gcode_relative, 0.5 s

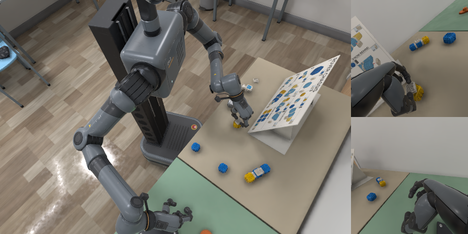R 300 -522 111, 17 64 -75, 97 -26 0, 22, tips 17 20 107, 26 73 110, 6 44 75, -13 40 66. L 446 -48 40, -2 -6 -100, -87 50 -1, 11, tips 17 -27 108, 25 -63 109, 6 -45 64, -14 -42 57. Base. Camera 404 -598 1003, -25 44 -86, 94 32 -11

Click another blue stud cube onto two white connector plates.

T2 G91 G1 X0.0 Y0.0 Z0.0 A0.0 B0.0 C0.0 S22.6
T2 M100 (thumb) 0.1 7.1 -0.1
T2 M100 (index) 1.2 -9.2 -0.1
T2 M100 (middle) 0.0 1.5 6.2
T2 M100 (ring) -0.1 1.7 4.8
